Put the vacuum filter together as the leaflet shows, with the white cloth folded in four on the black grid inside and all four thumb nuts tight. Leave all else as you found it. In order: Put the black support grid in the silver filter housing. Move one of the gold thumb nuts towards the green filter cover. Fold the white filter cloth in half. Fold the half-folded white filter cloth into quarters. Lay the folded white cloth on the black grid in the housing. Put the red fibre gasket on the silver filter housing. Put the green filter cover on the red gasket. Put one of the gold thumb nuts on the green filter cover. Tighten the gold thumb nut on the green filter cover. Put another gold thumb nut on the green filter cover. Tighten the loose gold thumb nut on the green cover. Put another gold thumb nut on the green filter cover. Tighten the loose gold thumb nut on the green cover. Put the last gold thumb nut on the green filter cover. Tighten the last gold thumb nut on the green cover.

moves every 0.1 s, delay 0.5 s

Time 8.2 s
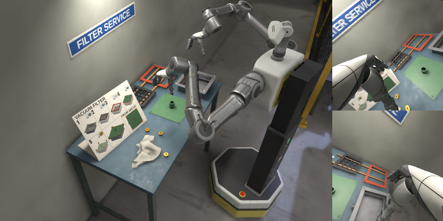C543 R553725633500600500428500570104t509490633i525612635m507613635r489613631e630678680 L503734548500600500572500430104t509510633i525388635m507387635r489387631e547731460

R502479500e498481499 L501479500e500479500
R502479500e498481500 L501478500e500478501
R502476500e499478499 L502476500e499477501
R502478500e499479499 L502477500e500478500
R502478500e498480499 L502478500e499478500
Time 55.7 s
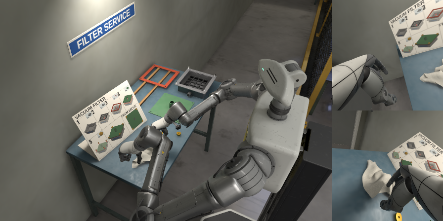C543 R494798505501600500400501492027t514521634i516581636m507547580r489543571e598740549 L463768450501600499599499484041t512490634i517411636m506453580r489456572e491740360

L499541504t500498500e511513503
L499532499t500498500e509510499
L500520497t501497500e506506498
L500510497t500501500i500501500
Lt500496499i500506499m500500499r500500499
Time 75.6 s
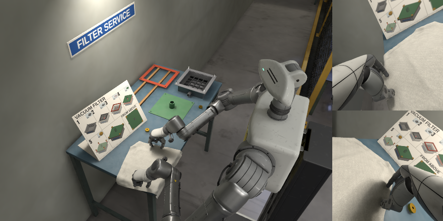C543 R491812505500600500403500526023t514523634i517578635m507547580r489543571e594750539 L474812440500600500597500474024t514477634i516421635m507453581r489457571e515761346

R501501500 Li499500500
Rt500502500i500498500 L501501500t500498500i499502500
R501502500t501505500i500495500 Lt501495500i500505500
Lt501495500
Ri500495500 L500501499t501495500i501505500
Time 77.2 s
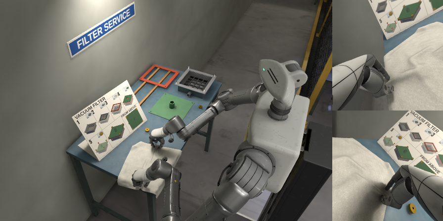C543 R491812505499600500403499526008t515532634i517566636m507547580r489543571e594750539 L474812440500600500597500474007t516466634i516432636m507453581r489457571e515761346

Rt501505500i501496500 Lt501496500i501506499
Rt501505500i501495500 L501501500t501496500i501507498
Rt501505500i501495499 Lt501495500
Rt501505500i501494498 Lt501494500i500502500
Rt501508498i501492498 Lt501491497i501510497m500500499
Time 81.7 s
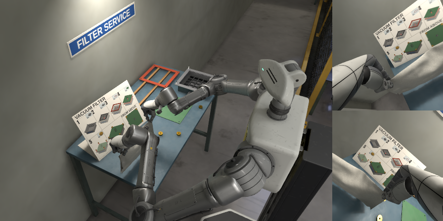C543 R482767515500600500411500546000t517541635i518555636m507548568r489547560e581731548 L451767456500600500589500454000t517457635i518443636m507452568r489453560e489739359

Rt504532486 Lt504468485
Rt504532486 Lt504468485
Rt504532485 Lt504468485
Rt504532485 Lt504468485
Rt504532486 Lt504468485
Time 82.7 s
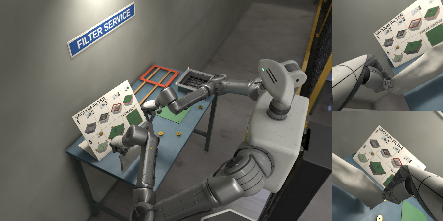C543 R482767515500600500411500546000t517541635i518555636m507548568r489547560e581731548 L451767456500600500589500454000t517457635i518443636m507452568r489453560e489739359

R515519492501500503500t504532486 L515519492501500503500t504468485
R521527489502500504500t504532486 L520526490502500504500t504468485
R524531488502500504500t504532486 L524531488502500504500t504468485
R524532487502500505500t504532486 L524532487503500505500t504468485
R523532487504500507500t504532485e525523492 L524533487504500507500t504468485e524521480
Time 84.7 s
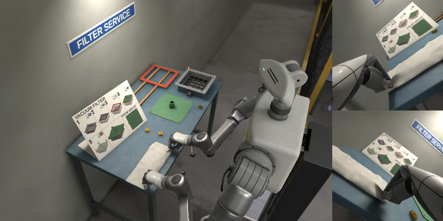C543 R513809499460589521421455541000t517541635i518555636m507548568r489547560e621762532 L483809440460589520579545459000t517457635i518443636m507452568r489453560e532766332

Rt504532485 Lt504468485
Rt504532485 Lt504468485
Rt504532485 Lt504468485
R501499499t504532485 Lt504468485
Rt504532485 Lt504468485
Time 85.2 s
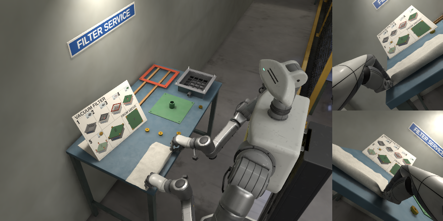C543 R514811498458588521422453541000t517541635i518555636m507548568r489547560e623763531 L484811439458588522578547459000t517457635i518443636m507452568r489453560e533767331

Rt504532485 Lt504468485
R501499500t504532485 L501499500t504468485
Rt504532485 Lt504468485
Rt503529488i505472486m500500501r500499501 Lt503472487i506530485r500501501
Rt501514494i502488494m500499505r500498505 Lt501487494i502511495m500501505r500502504
Rt499496498i499508499m500500506r500499507 Lt499506499i499492500m500500506r500501506
Rt498490499i497518501m500498509r500498509 Lt498513500i499487500m500502509r500503508
Rt498488500i498516500m500498506 Lt498515500i499486499m500500506r500502507
Ri499509500m500500505r500499504 Lt498509500i499492499m500500505
Rt500497501i500501500m500501502
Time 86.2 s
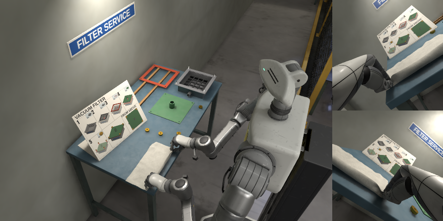C543 R515811498459588521422453541000t517541635i518555636m507548569r489546561e623763531 L484811439458588522578547459000t517457635i518442636m507452568r489454561e533767331

Rt500498501i500499500 Li500501500
R501497500t500497501 L501496500t500502501
R501491500 L501491500
R500482500e496496505 L501482500
R498472499t500501500e494494508 L501472500t500499500
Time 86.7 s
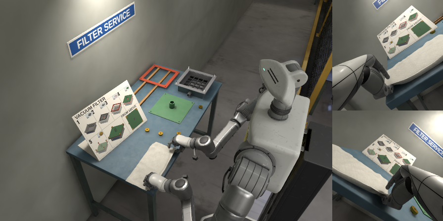C543 R515810498458588521422453541011t516532633i516572635m507547579r489544571e623763531 L484810439458588522578547459011t516468633i516429635m507453579r489457571e533767331

R493468500500494496500t500499500i500502500e488485518 L501467502497506497500t500501500i500498500
R485470502500483489500e479468534 L501470505491517493500
R477475504499472482500t500497500i500503500e467448548 L501476508485528489500t499504500i499496500e437454490
R471479504498464477500t500497500i500503500e454430553 L502480510482536485500i499496500e423436495
R468483502497461475500e442418547 L503483512481538483500t500503500e420426507
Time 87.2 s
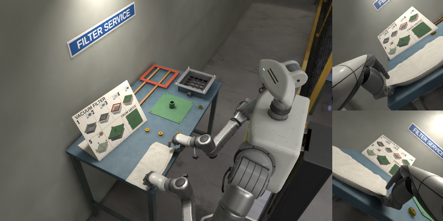C543 R515807498458588521422453541013t515529634i517571635m507547580r489544572e623762532 L484807439458588522578547459013t515470634i517429635m507453580r489457571e533767331

R467485499497462475500t499496500i499505500 L506486515481538483500t499504500i500496500e425422522
R465489495498461479500 L510489519484540486500
R461493489499457488500 L514493524490543492500
R462496487499460496500 L514497524497540497500
R471498489499471499500 L512500519500529499500
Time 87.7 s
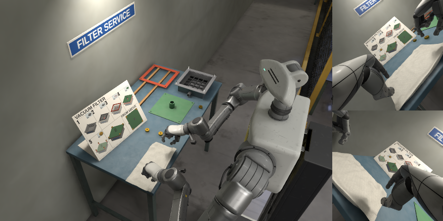C543 R505794499478597507403477504018t515527634i517574635m507547580r489544572e603735554 L485794443482597514559523423019t515474634i516425635m507453580r489457571e503743328

R481500492499482500500 L509502513500519499500
R486501492499486500500 L508503511500514499500
R486502495501487500500e458463469 L508502512500514499500
R484501495501487501500e468481473 L508502512500514499500
R486502491500487500500e486511485 L507503512500514500500
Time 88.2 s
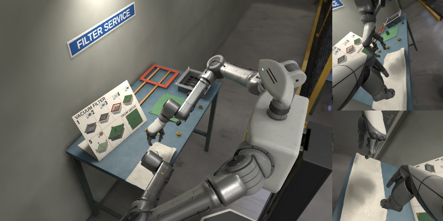C543 R487792494500600500420500440023t514523634i516579635m507547580r489544572e569699553 L491791453499600500497500400024t514477634i516422635m507453580r489457571e480716345

R487502488500485499500 L508503513500515500500
R487503490500483499500 L509503514500516500500
R490501494500487500500 L507501510500512500500
L504500504
hold
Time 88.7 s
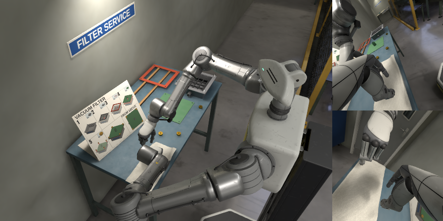C543 R478793491499600500438500422023t514523634i516579635m507547580r489544572e553688542 L495793459500600500471500404024t514477634i516422635m507453580r489457571e475707357

hold
hold
hold
hold
L502500501
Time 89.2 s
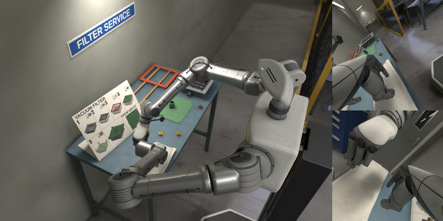C543 R473794488500600500454500411023t514523634i516579635m507547580r489544572e552699539 L497794464500600500453500411024t514477634i516422635m507453580r489457571e473701366

hold
hold
hold
R503504496 L502504502
R504510491 L502510505
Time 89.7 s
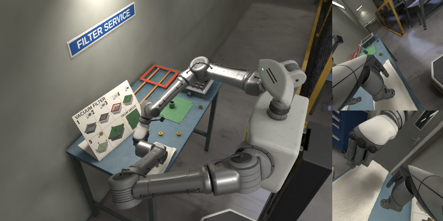C543 R473794488500600500454500411023t514523634i516579635m507547580r489544572e552699539 L497794464500600500454500411024t514477634i516422635m507453580r489457571e473701366

R506520484 L503520509
R507525481e494516488 L504526511
R507525484e494517488 L504526509
R504520492e496516490 L502520505
R502518497e499518491 L501517501
R502517499e500519492 L501516500
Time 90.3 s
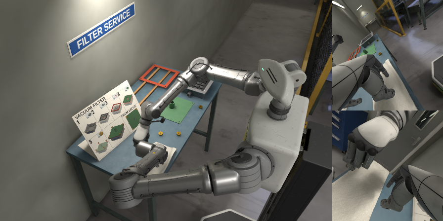C543 R474797486500600500454500411023t514523634i516579635m507547580r489544572e551701538 L498797466500600500454500411024t514477634i516422635m507453580r489457571e474705369

R501512499e501516494 L502513500
R501508499e500511495 L502509499
hold
R502500500
hold
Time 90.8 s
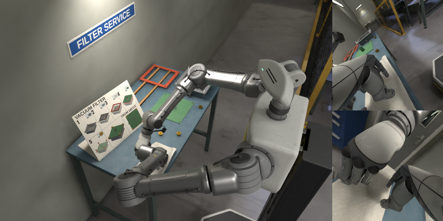C543 R476808481500600500454500411023t514523634i516579635m507547580r489544572e550707534 L498808469500600500454500411024t514477634i516422635m507453580r489457571e476711373

L501500500
R501500500
R501501500t500499500
R502502500t500503500i500498500 L501501499t501497500
Rt501506500i500495500 Lt501493500i500504500
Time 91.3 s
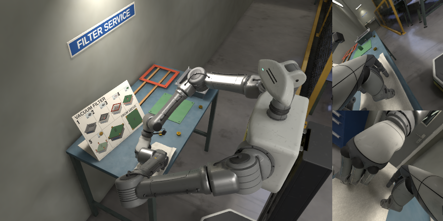C543 R475812480500600500454500411023t514523634i516579635m507547580r489544572e550710533 L498812469500600500454500411024t514477634i516422635m507453580r489457571e476714374

R502503500t501505500
Rt501505500i500495500 L501502500t501495500
Rt501505500i500495500 Lt501495500i500504500
R501502499t501505500i500494500 Lt501495500i500504500
Rt501505500i500494500 Lt501495500i500504500
Rt501505500i501494500 L501501499t501495500i500504500
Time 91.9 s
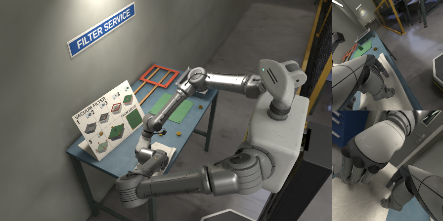C543 R476812481500600500454500411020t514526634i516577636m507547580r489544572e550710532 L498812469500600500454500411019t515474634i516423635m507453580r489457571e477714374

R502503500t501505500i501494500 Lt501495500i500504500
Rt501506500i501494500 L502502499t501495500i500504500
R502502500t501506500i500494500 Lt501495500i500505500
Rt501506500i500494500 Lt501495500
Rt501506500i500494500 Lt501495500i501505500
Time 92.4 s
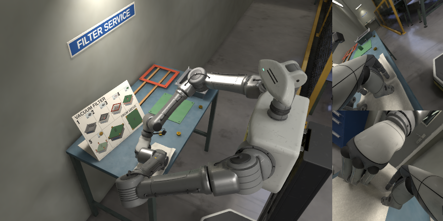C543 R475812480500600500454500411012t515530635i516569636m507547580r489544572e550710532 L498812469500600500454500411011t516468635i516428635m507453580r489457571e477714374

Rt501506499i501494499 Lt501494500i501505500
Rt501507499i501493498 L502501499t501494500i501505500
Rt500503499i501493498 Lt501494500i500505500
R502502499i500498499 L501502499t501493500i500506500
Rt502514496i502489496m500500499r500500498 Lt501494499i501508499
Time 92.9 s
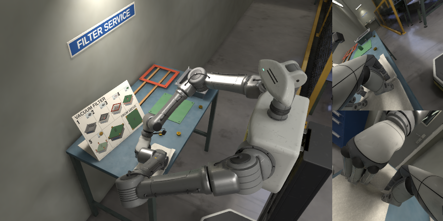C543 R475812481500600500454500411000t516537635i517560636m507547580r489544572e550710532 L498812469500600500454500411001t517461635i517434636m507453580r489457571e477714374

Rt503525491i504478491m500500496r500500497 Lt501494498i501506499
Rt504532486i506471485r500500497 Lt502482494i503517494m500500499r500499499
Rt504532486i506471485m500500497r500500497 L502502499t503471489i505528488m500500496r500500497
R502503500t504532486i506471485m500500497r500500497 Lt505464484i507535483r500500497
Rt504532486m500500497r500500497 Lt504466484m500500497r500500497
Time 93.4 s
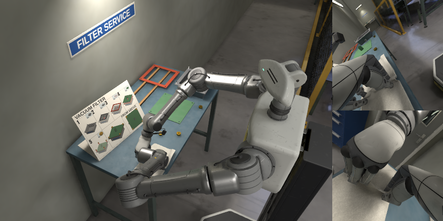C543 R475812481500600500454500411000t516538635i518556636m507547580r489544572e550710532 L498812469500600500454500411000t517457636i517437637m507453580r489457571e476714374

R502502500t504532486m500500497r500500497 Lt504466484m500500497r500500497
Rt504532486m500500497r500501497 Lt504466484m500500497r500500497
Rt504532486m500500497r500501497 Lt504466484m500500497r500499497
Rt504533486m500500497r500501497 Lt504466484m500500497r500499497
Rt504533486m500501497r500501498 Lt504466484m500500497r500499497
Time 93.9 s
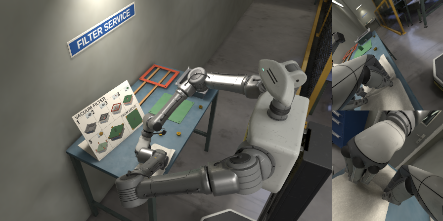C543 R475812480500600500454500411000t517539635i518555635m507547574r489544566e550710532 L498812469500600500454500411000t518454635i517438637m507453576r489457568e476714374

Rt504533486 Lt504466484m500500497r500499497
R502501500t504532486r500502499 L502501499t504466484m500500497
R502498500t504532486r500501499 L502497499t504466484m500499498r500499499
R502492500t504532486 L502491499t504466484r500499499
R501481500t504533486 L502481500t504466484m500499499
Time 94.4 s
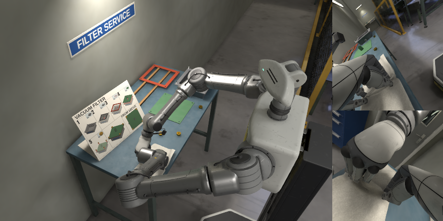C543 R475812480500600500454500411000t517539635i518555635m507548569r489545561e550710532 L498812469500600500454500411000t518454635i517438637m507453571r489455563e476714374

R501471500t504533486 L502472500t504466484
R502466499t504533486e499477507 L502467500t504466484
R502464500t504533485e499475507 L503465500t504466484
R502460501t504533485i506470484e502473509 L503461501t504466484
R503457502t504533485e504471510 L503458501t504466484
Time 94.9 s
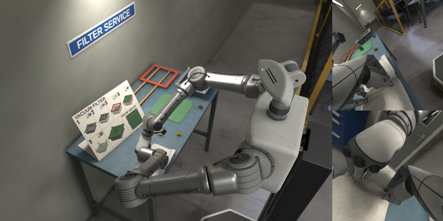C543 R475809481500600500454500411000t517540635i518555635m507548568r489547560e550708534 L498809469500600500454500411000t518454635i517438637m507451568r489454560e476712373

R503454502t504533485e504472509 L503455502t504466484
R504454502t504533485e506472509 L505455503t504466484
R506454503t504533485e507472509 L506455504t504466484
R507454506t504533485e510474510 L507455506t504466484
R510456510t504533485e514475512 L510457510t504466484
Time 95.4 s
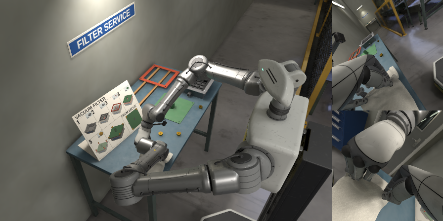C543 R476792481500600500454500411000t517540635i518555636m507548568r489547560e550696538 L498792469500600500454500411000t518454635i517438637m507451568r489454560e473703371

R513461513t504533485 L513462513t504466484i507534483
R512471512t504533485 L512471512t504466484
R508480508t504533485 L509480509t504466484
R505490503t504533485 L505491504t504466484
Rt504533485 Lt504466484
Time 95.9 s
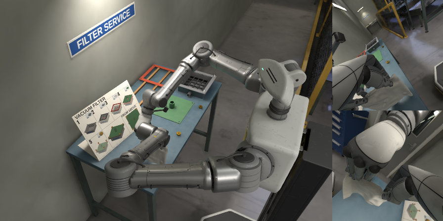C543 R478767484499600500454500411000t517540635i518555636m507548568r489547560e556675545 L501767472500600500454500411000t518454635i517438637m507451568r489454560e471685370

Rt504533485 Lt504466484
Rt504533485 L501499499t504466484
Rt504533485 Lt504466484
Rt504533485 Lt504466484
Rt504533485 Lt504466484
